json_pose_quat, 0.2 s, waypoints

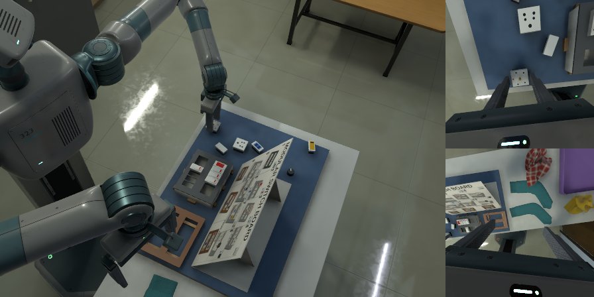R 595 -78 1279, 0 0 -100, 0 -100 0, 128. L 254 521 855, 0 0 -100, 31 -95 0, 54. Base. Camera 892 -219 2133, -35 44 -83, 76 65 3
{"right": {"position": [0.595, -0.078, 1.279], "rotation": [0.001, 1.000, 0.000, -0.001], "gripper": 0.128}, "left": {"position": [0.254, 0.521, 0.855], "rotation": [0.001, 0.988, 0.155, -0.001], "gripper": 0.054}, "base": [0.000, 0.000, 0.000]}

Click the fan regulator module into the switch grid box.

{"left": {"position": [0.254, 0.522, 0.848], "rotation": [0.001, 0.988, 0.155, 0.001]}}
